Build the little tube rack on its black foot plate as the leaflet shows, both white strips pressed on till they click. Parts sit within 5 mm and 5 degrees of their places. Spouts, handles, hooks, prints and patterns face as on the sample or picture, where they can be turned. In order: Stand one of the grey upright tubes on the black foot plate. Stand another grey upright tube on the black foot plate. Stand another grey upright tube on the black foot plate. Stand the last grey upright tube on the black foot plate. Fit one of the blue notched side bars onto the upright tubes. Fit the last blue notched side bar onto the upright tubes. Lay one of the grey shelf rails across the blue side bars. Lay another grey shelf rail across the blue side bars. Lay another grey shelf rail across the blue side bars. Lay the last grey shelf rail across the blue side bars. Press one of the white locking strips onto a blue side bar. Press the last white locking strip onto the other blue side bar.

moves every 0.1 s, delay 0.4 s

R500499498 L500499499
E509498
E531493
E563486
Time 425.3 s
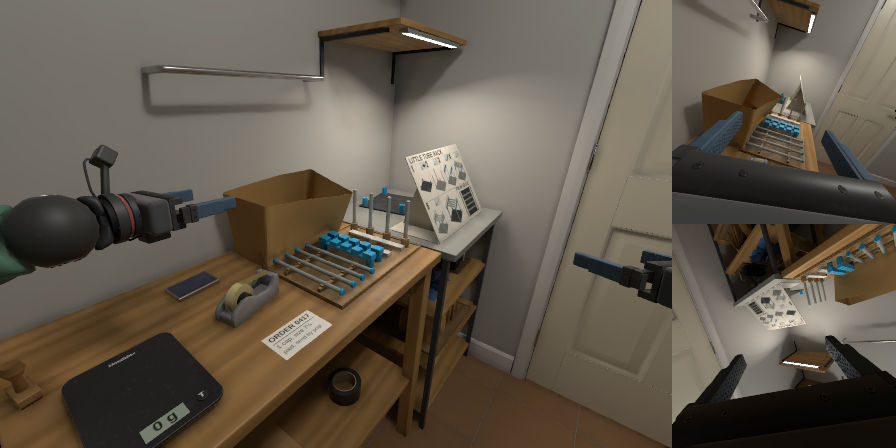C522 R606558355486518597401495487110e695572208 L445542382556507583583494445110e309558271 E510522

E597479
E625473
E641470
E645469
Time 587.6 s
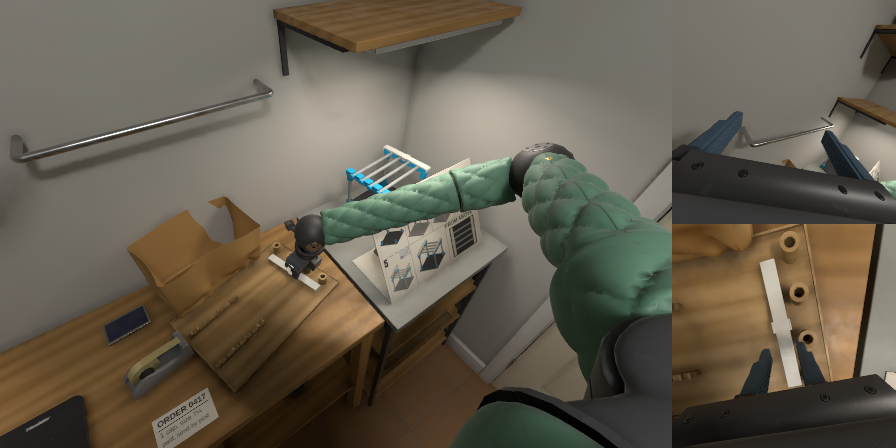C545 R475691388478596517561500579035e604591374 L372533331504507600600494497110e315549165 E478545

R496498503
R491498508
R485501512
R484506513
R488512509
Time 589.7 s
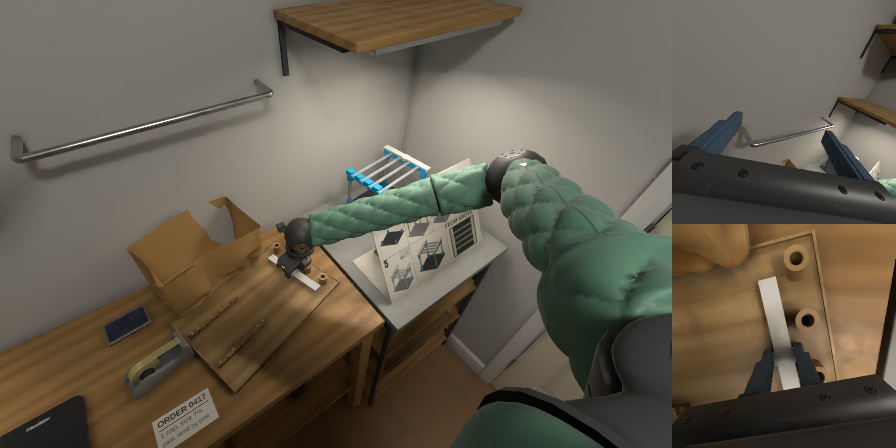C545 R467699395478596517561500579029e595595376 L372533331504507600600494497110e315548164 E478545

R521464531500503500500e514477502
R526470536500504500500e514481500
R527472539500505500500e515485498
R527473539500505500500e513485498
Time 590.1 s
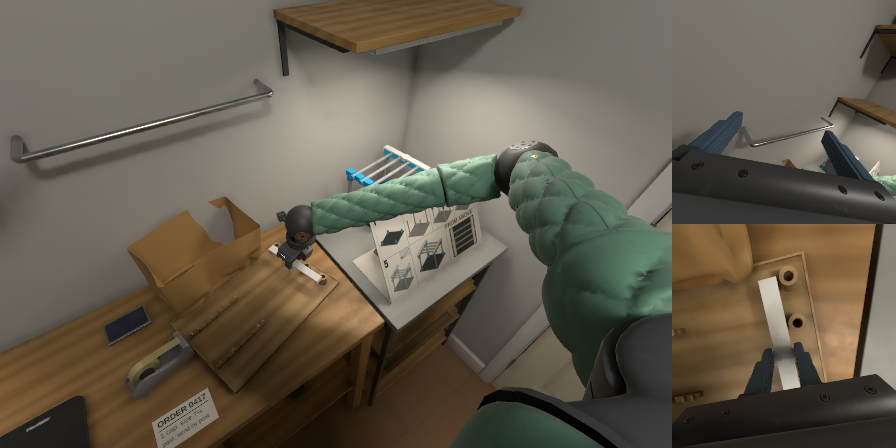C545 R469688397478596517562500579029e598591376 L372533331504507600600494497110e315548164 E478545

R528474540500505500500e512486498
R528474539500504500500e511486498
R530475538500504500500e510488498
R532474538501504500500e511488497
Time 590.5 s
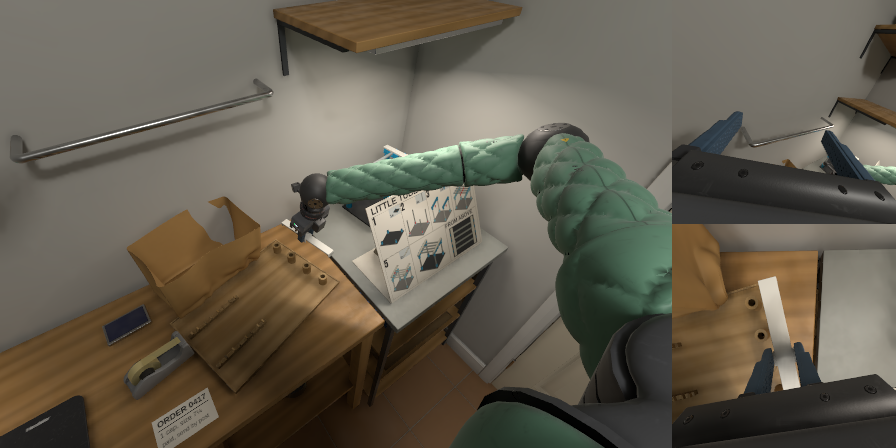C545 R479675413479596518567500575029e606581375 L372533331504507600600494497110e315549164 E478545

R534476537501503500500e510490497
R536477535500503500500e511490496
R540479534e512493495
R542481530e513494494
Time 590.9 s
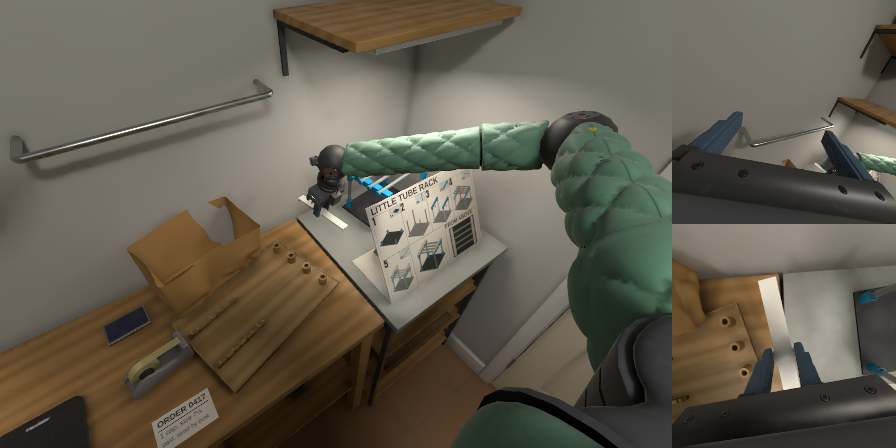C545 R491665430481596519571500570029e613575374 L372533331504507600600494497110e315548164 E478545

R545484528e514495493
R541488524e513495493
R536492520
R526497513
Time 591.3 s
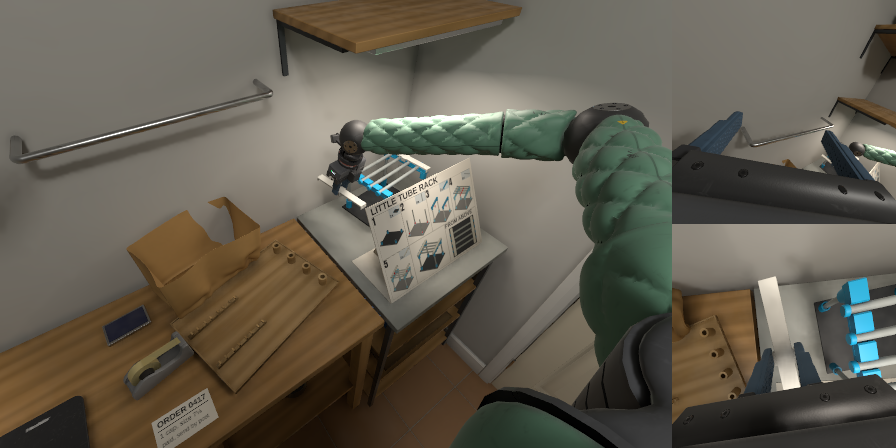C545 R507656445481596520573500568029e621570371 L372533331504507600600494497110e315548164 E478545

R516500507
R508501503
hold
hold
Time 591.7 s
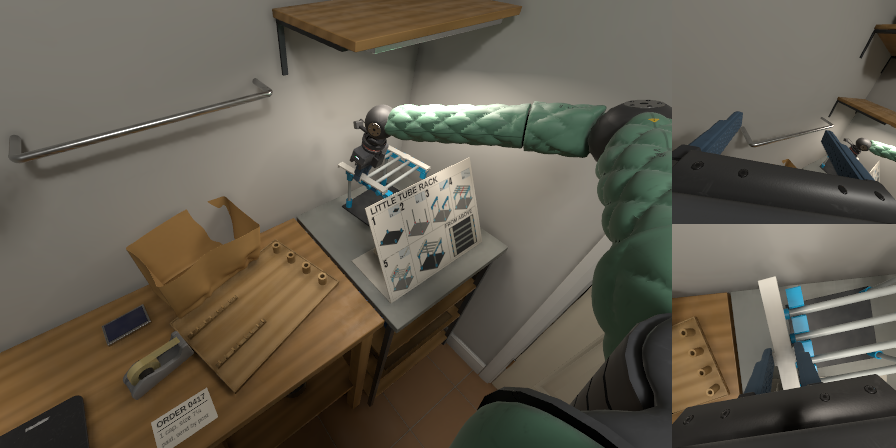C545 R522652454481596520573500568029e628567366 L372533331504507600600494497110e315548164 E478545

hold
hold
hold
R500498498
hold
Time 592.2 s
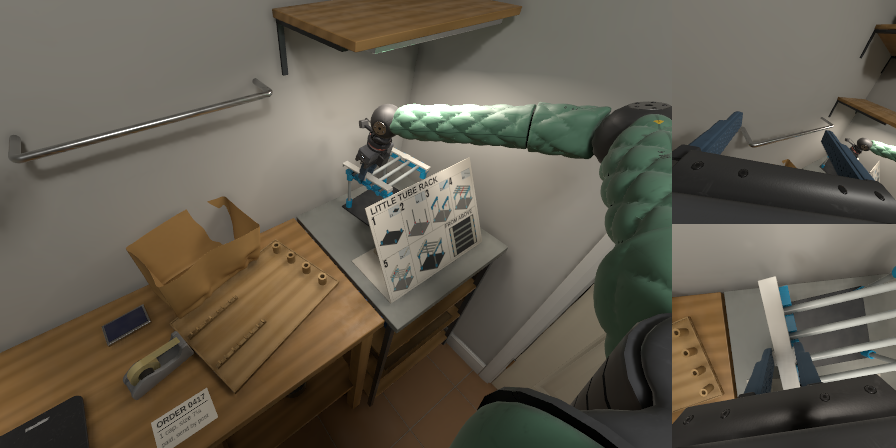C545 R525652456481596520573500568029e630567365 L372533331504507600600494497110e315548164 E478545

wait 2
R505501503500501500500
R508504506
R507507506
R504509503
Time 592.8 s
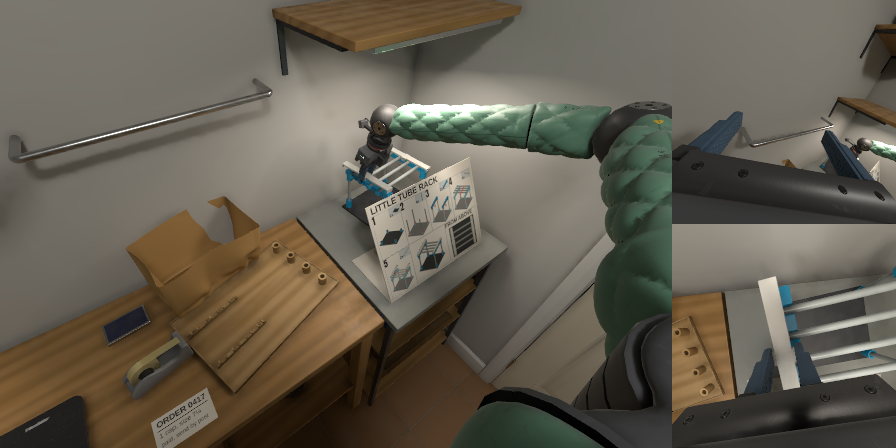C545 R525652455481596520573500568029e630567365 L372533331504507600600494497110e315548164 E478545

R502511501
R501511499
R501511499
R501510500e491503505
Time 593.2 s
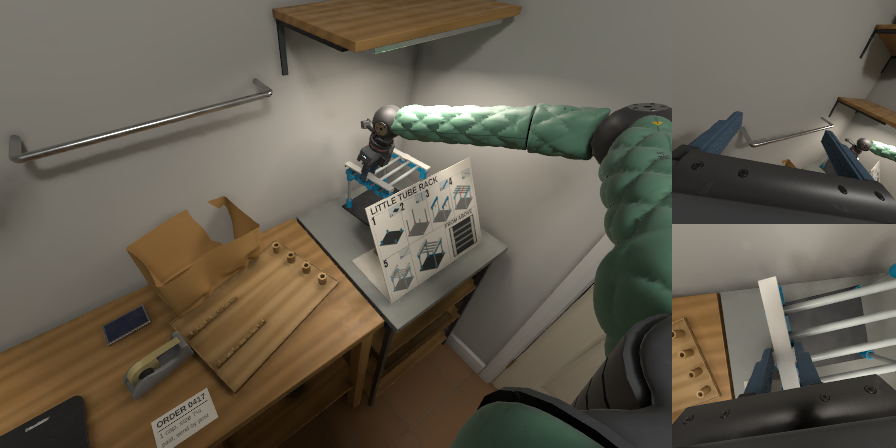C545 R527654458482596520574500567029e629568365 L372533331504507600600494497110e315548164 E478545

R502514500
R502517501
R502517502
hold
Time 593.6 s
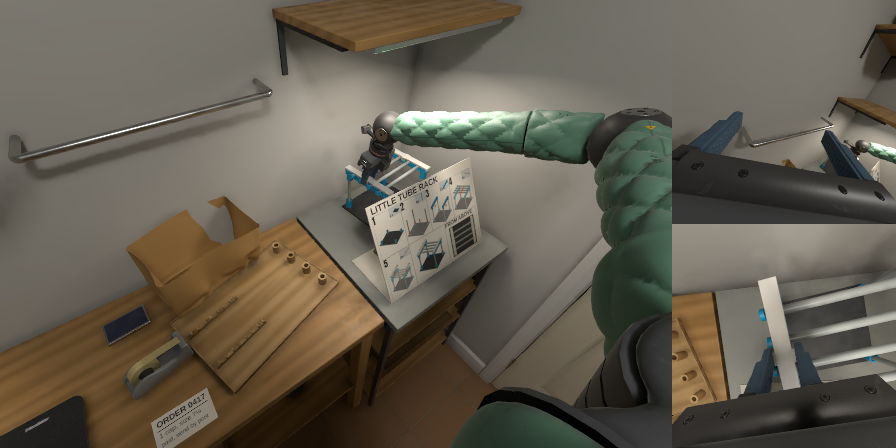C545 R527658458481596520574500567029e629570366 L372533331504507600600494497110e315548164 E478545

hold
hold
hold
R502508497
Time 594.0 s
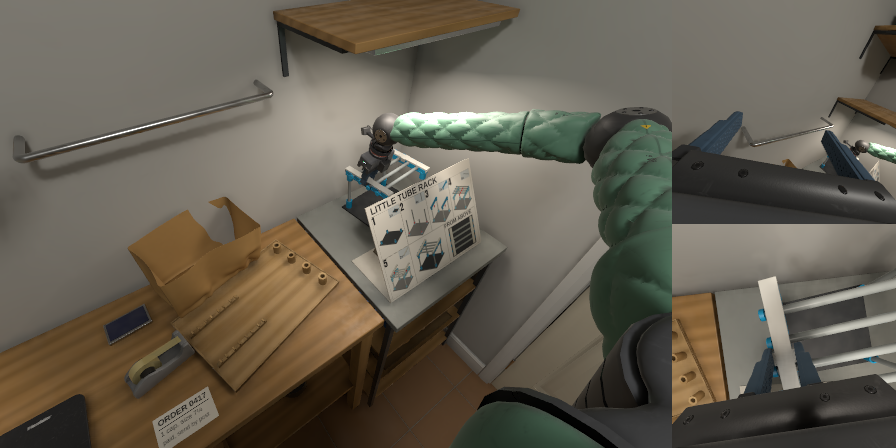C545 R527659461481596521574500567029e628570368 L372533332504507600600494497110e315549167 E478545

R501500496500500499513
R501498496
hold
hold
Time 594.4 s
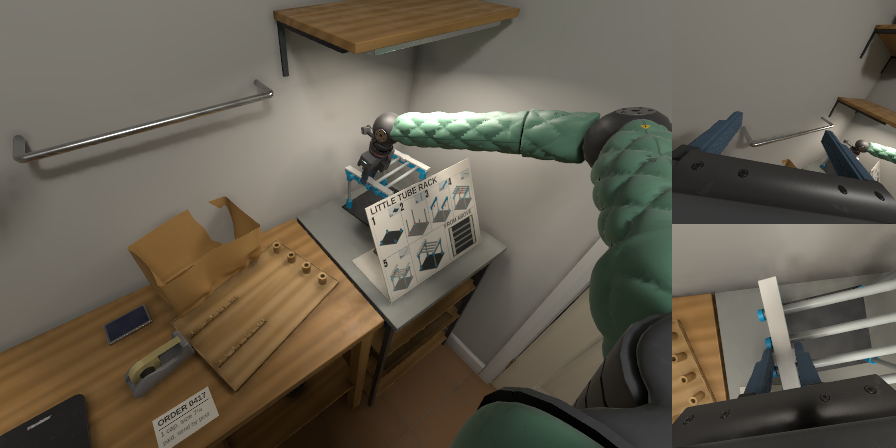C545 R527659461481596521574500567029e628570368 L372533333504507600600494497110e314550167 E478545

R500494497
R500490498
R500485498
R498481496
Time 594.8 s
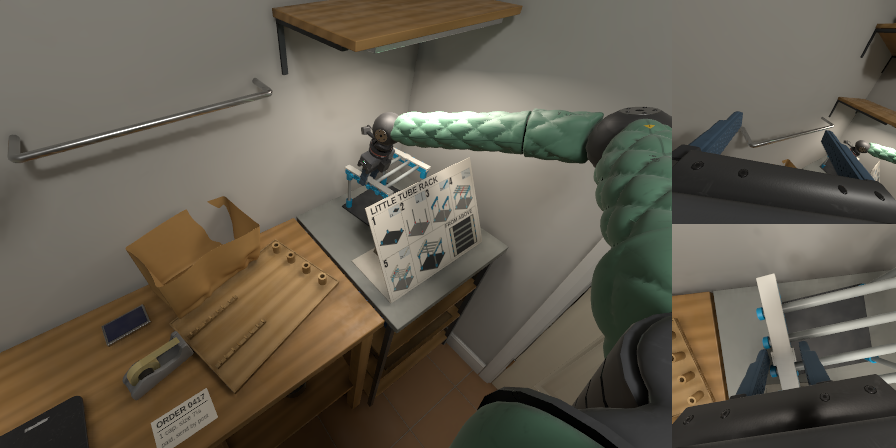C545 R528659458482596520574500567042e629569365 L372533331504507600600494497110e315549164 E478545

R494481490500500501500
R485485478501500501500
R477491465502501501500e499497501
R472496457502501502500e497499502
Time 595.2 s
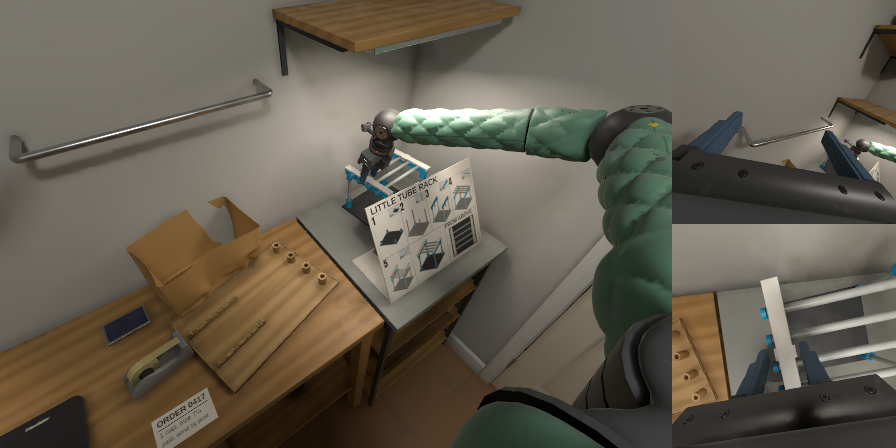C545 R527655458482596521574499567042e629568366 L372533331504507600600494497110e315548164 E478545

R470499454502500502500e495502503
R470502454502500502500e494507503
R469503455502501503500e491506505
R468505456502501503500
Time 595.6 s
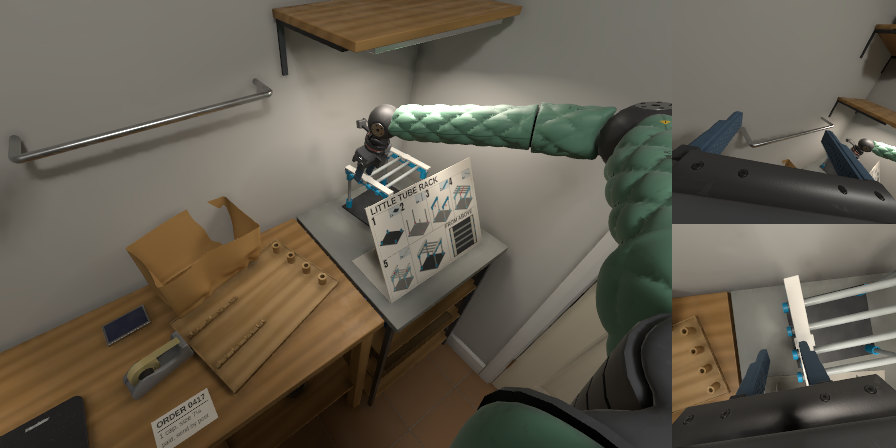C545 R523650451481596522574500567042e631566364 L372533331504507600600494497110e315548164 E478545

R469507458503501503500
R468510457504501504500
R469514458505501505500
R475520460506501505500
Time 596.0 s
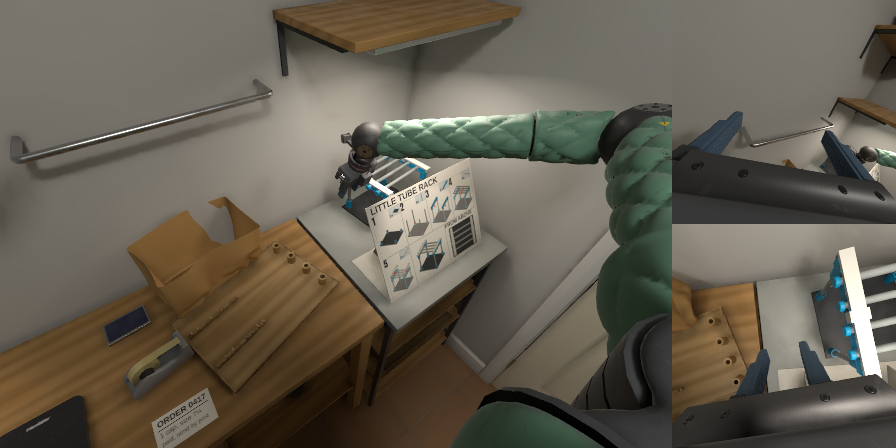C545 R508651430478594526575499566042e631567364 L372533331504507600600494497110e315548164 E478545

R483528460506502505500e491524501
R493534461506502505500e496525497
R501537462505502505500e501529492
R507537464505501505500e505528489
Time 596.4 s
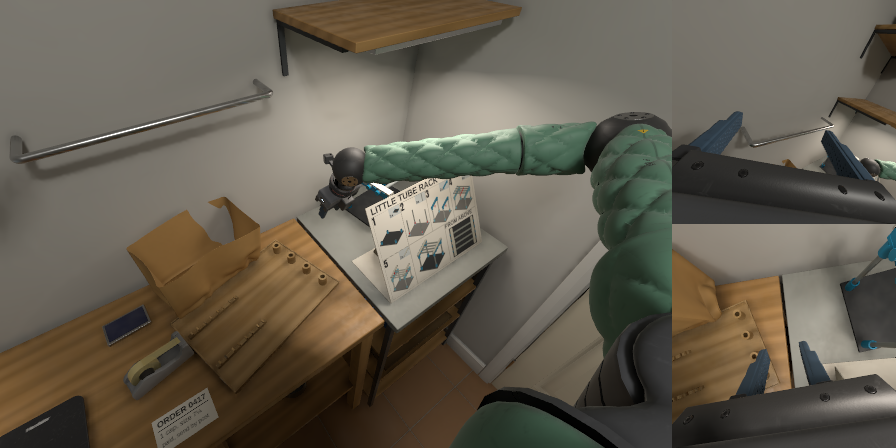C545 R494655413474591532576499565042e628573366 L372533331504507600600494497110e315548164 E478545

R510538465505501505500
R511533470504501504500
R511530474503501503500
R508520482502501502500
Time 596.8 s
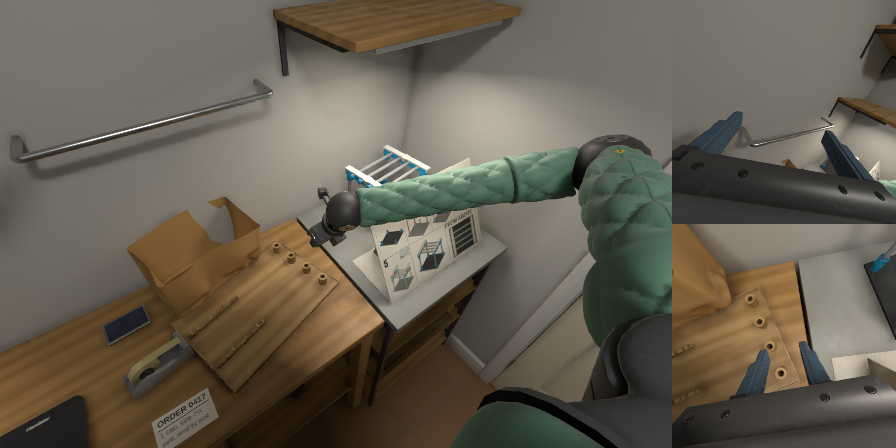C545 R490669397469586540578499562042e627583364 L372533331504507600600494497110e315548164 E478545

R505512489
R503504495501500501500
hold
R502499499500500500500
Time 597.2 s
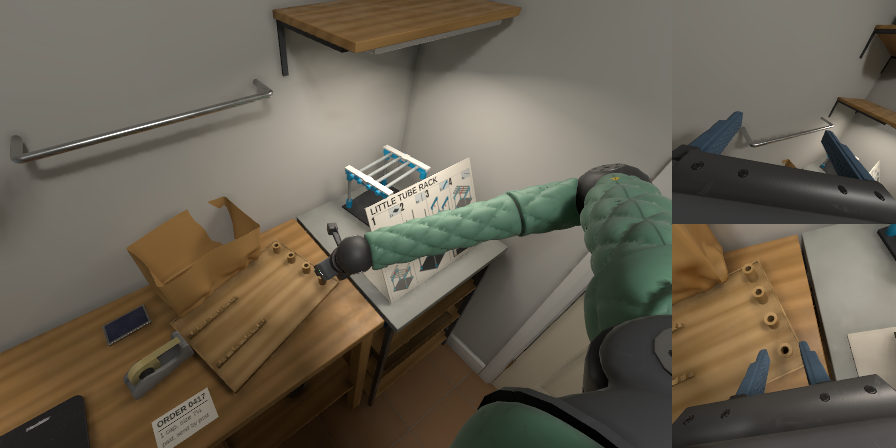C545 R493682386465582545579500561042e631594358 L372533331504507600600494497110e315548165 E478545

R501499500
hold
hold
hold
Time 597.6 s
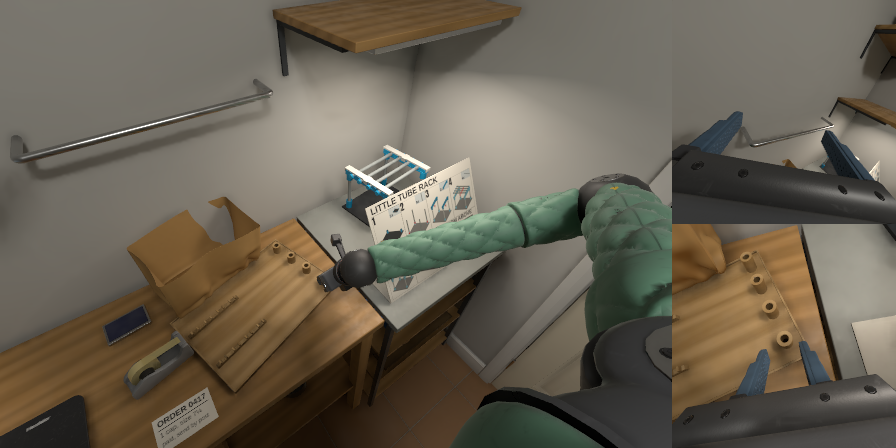C545 R494687381464581547579500561042e632597356 L372533332504507600600494497110e315549165 E478545

hold
R502499500
hold
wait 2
R497504504e491501506
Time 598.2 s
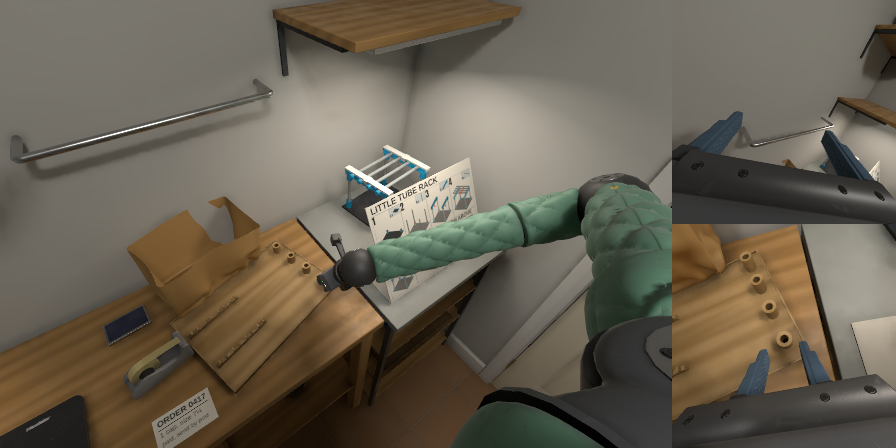C545 R494687382464581547579500561042e632597357 L372533332504507600600494497110e315549165 E478545

R493510509
R491516512
R492519512
R495518508
R498514504
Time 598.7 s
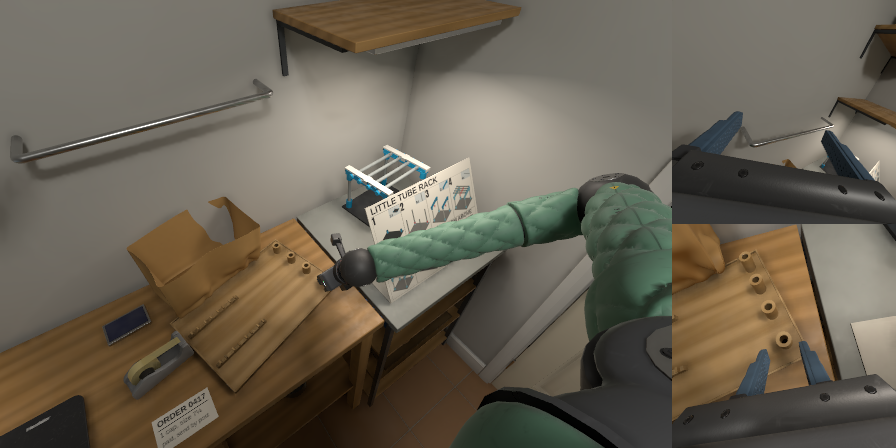C545 R495687382464581547579500561042e631597357 L372533332504507600600494497110e315549165 E478545

R500508500
hold
hold
R501498500500500500460
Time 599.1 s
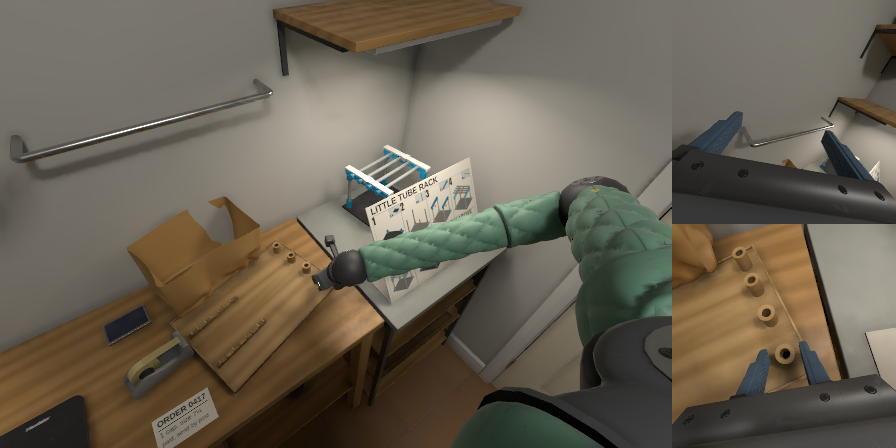C545 R491694387464581547579500561042e626600359 L372533332504507600600494497110e315549165 E478545

R501499500500500500460
R501499500500500500460
hold
hold
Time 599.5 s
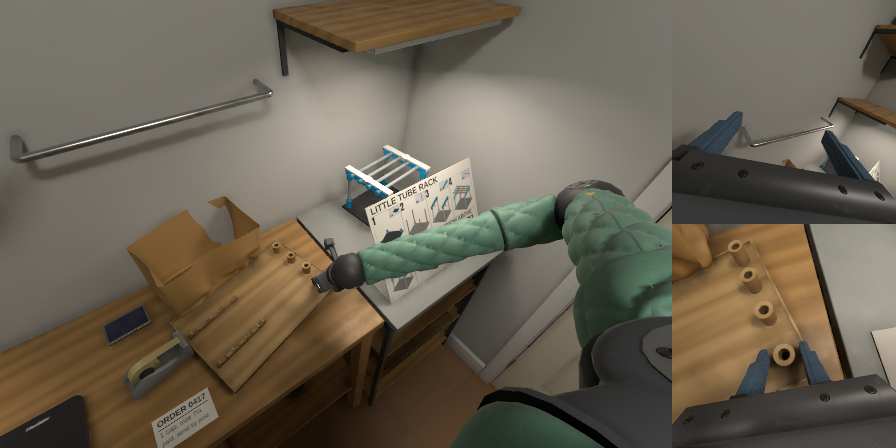C545 R490698387464581547579500561042e625602359 L372533331504507600600494497110e315549165 E478545

hold
hold
hold
R502499499
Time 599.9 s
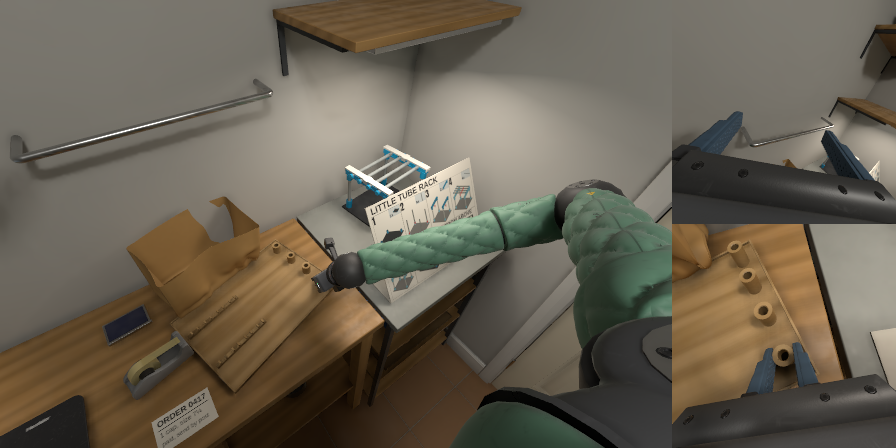C545 R490697388465581547580500561025e625602359 L372533332504507600600494497110e315549165 E478545

R503499497
R505499496500501500500
R506499495e499499501
R506499495500501500500e499499501
R506499495500501500500
R506499495500501500500
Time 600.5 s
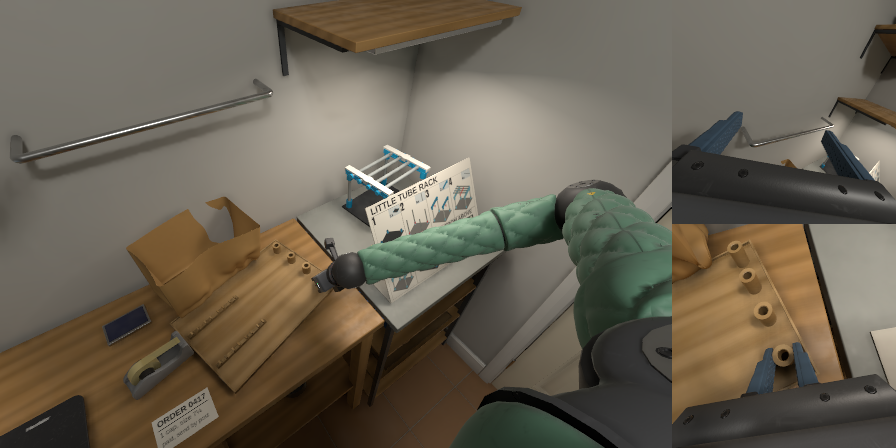C545 R490697387465581547580500560025e626602358 L372533331504507600600494497110e315549165 E478545

R506499495500501500500
R506499495501502500500
R506499495
R506499495500501500500
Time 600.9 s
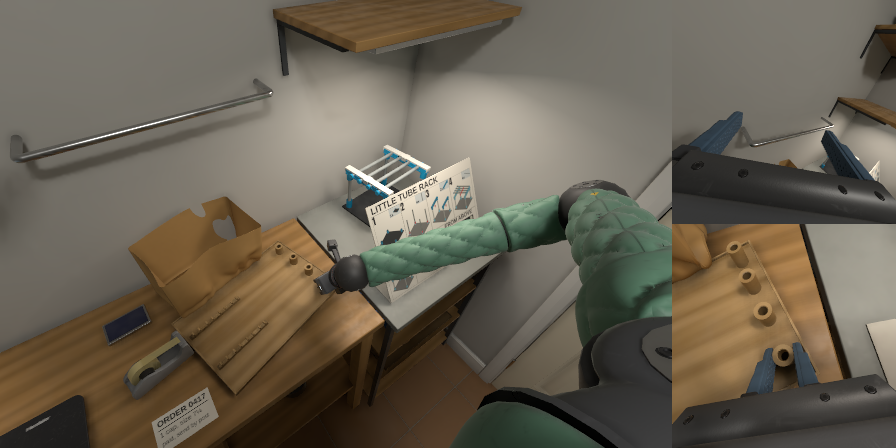C545 R492697386465581547581500559025e627602358 L372533331504507600600494497110e315549165 E478545

R506499495500501500500
R506499495500502500500
R506499495
R506499495500501500500
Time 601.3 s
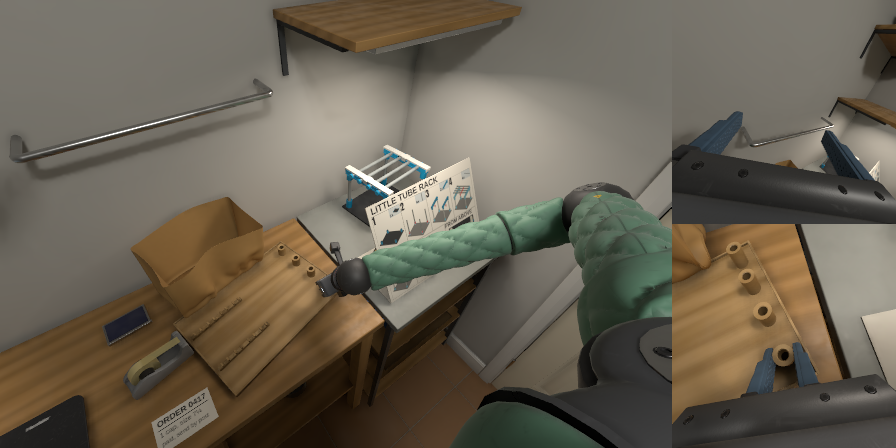C545 R494697384466581548582500557025e628602357 L372533331504507600600494497110e315549165 E478545

R505499495500501500500
R505499495501501500500
R506499495501502500500
R506499495500502500500
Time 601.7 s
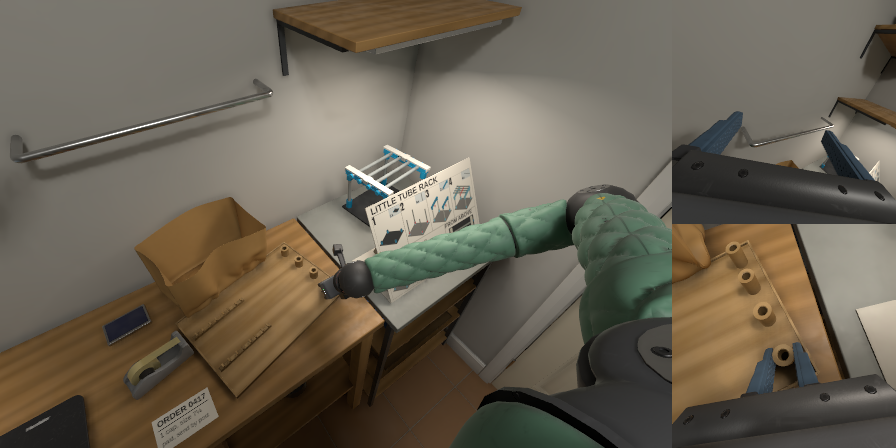C545 R496697382468581549584500555025e630602356 L372533331504507600600494497110e315549165 E478545

R506499495
R506499495500501500500
R506499495500502500500e499499501
R505499495
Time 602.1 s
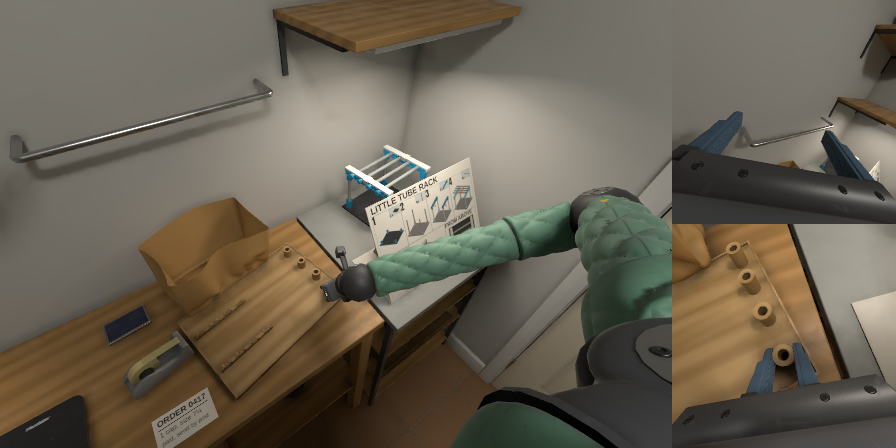C545 R498697380469581550585500553025e631603354 L372533332504507600600494497110e315549165 E478545

R505499495500501500500
R506499495500502500500
R506499495
R506499495500501500500
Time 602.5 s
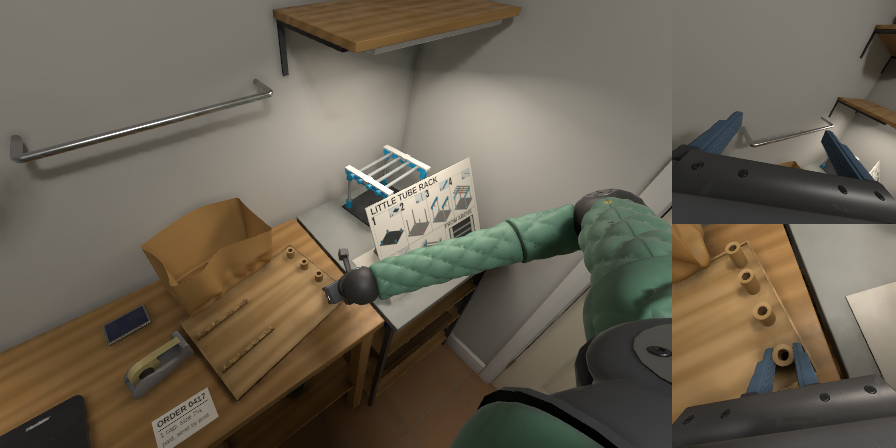C545 R500697379470581550586500551025e632603353 L372533332504507600600494497110e315549165 E478545

R506499495501502500500
R506499495
R506499495500502500500
R505499495
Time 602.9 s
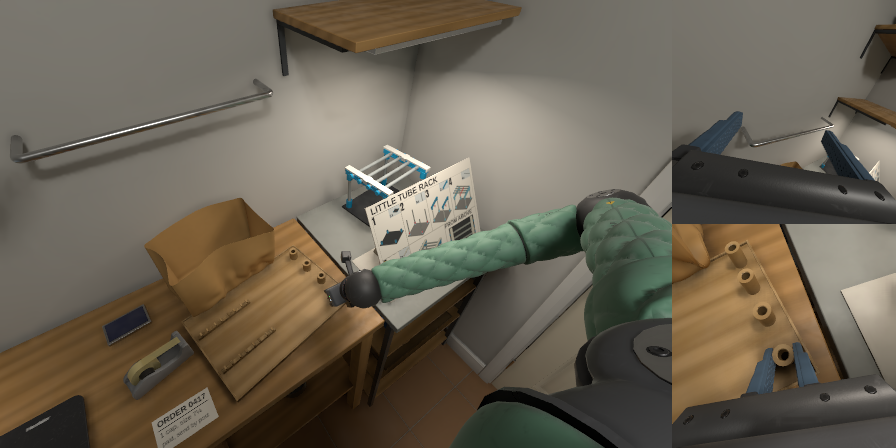C545 R501698377471581551587500549025e633603353 L372533332504507600600494497110e315549165 E478545

R505499495500501500500
R505499495500501500500
R506499495500502500500
R506499495
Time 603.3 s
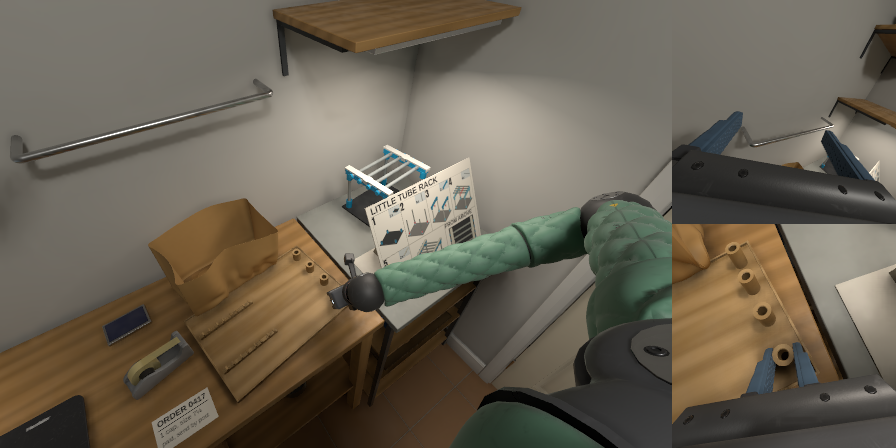C545 R503698375472581552588500547025e634603351 L372533332504507600600494497110e315549165 E478545

R506499495501502500500
R506499495
R506499495500502500500
R506499495
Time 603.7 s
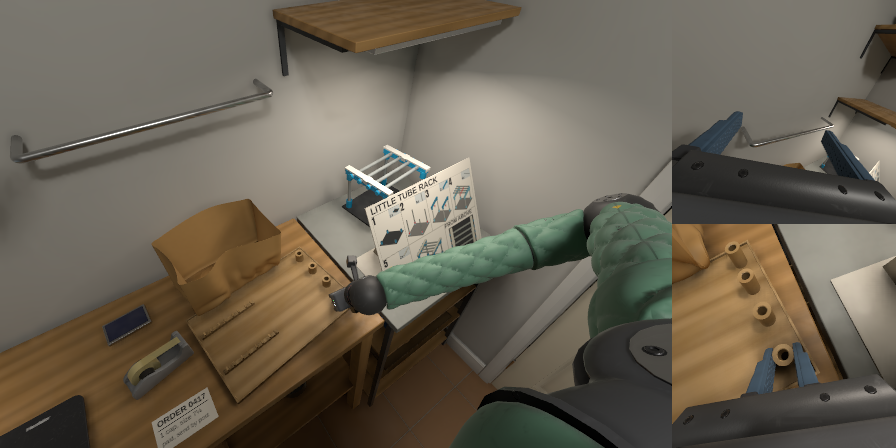C545 R505698373473581552589500545025e636604350 L372533332504507600600494497110e315549165 E478545

R506499495500502500500
R505499495
R505499495e499499501
R506499495501501500500e500498501
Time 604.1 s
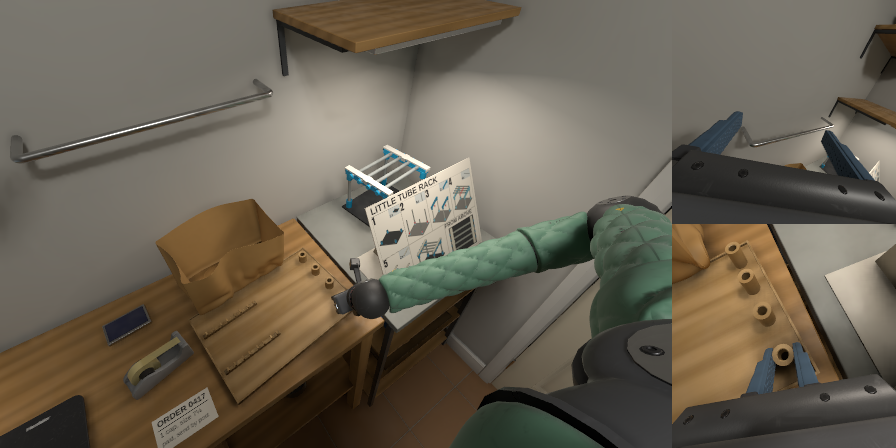C545 R507698372474581553590500544025e637604349 L372533332504507600600494497110e315549165 E478545

R506499495500502500500
R506499495500502500500
R505499496
R505499495501502500500
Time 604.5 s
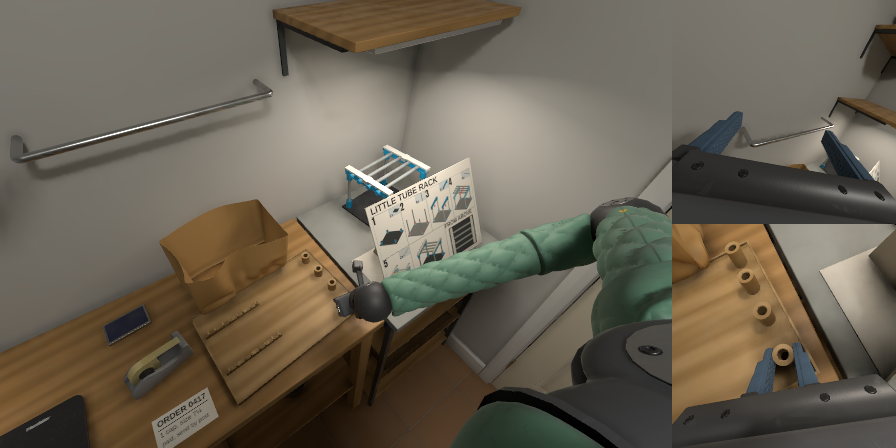C545 R508698370476581553591500542025e638604348 L372533332504507600600494497110e315549165 E478545

R505499495
R506499495500502500500
R506499496
R505499496500501500500
